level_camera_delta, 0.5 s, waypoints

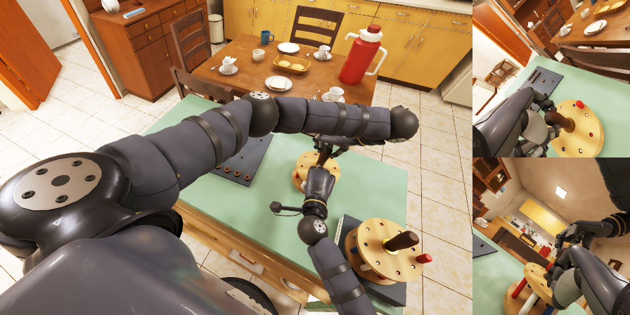R 250 564 368, 25 67 70, 23 -74 63, 0, tips 21 44 80, 18 48 125, 6 44 75, -10 40 66, -23 39 60. L 293 501 409, 0 100 0, 67 0 -74, 24, tips 15 -27 124, 24 -66 125, 6 -66 125, -10 -42 56, -22 -42 51. Base. Head 39 52. Camera 673, 0 79 61, 100 0 0

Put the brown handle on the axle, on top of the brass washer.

R502506499t500500500i500500500m500499500r500500501l500499501 L501504498499500502485t501486496i499508498m500506498r500500500l501501500 B500500500
